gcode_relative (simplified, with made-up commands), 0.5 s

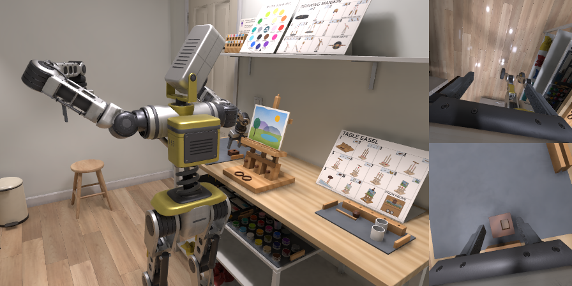R 414 -537 69, 42 -1 -91, -3 -100 0, 66. L 382 315 329, 0 0 -100, 0 -100 0, 110. Base. Camera -984 487 612, 81 -51 -29, -53 -85 3

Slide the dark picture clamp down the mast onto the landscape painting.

T1 G91 G1 X-2.7 Y0.1 Z-25.0 A-0.5 B-0.1 C-0.8 S66.5
